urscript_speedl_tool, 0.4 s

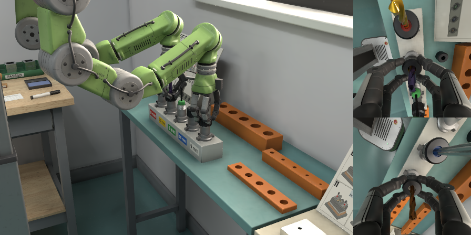R 86 522 1222, 1 100 0, 52 -1 86, 19, tips 20 -17 145, 18 17 145, -18 17 145, -18 -15 145. L -25 521 1440, 1 100 -1, 95 -1 31, 24, tips 25 16 145, 18 -23 146, -18 -10 144, -18 11 145. Base. Camera 655, 0 39 92, 100 1 0

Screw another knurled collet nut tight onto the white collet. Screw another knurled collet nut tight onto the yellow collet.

speedl(in_tool([0.001, 0.001, 0.000, 0.00, 0.00, 0.00]), a=5) # right
rq_move(160) # right
set_thumb([-0.002, -0.033, 0.007]) # right
set_index([0.000, 0.044, 0.009]) # right
set_middle([0.000, 0.044, 0.010]) # right
set_ring([0.000, -0.041, 0.009]) # right
speedl(in_tool([0.000, 0.001, 0.000, 0.00, 0.00, 0.00]), a=5) # left
rq_move(186) # left
set_thumb([-0.002, 0.017, 0.001]) # left
set_index([0.000, -0.018, -0.001]) # left
set_middle([0.000, -0.024, 0.004]) # left
set_ring([0.000, 0.023, 0.003]) # left
set_base([0.000, 0.000, 0.000])
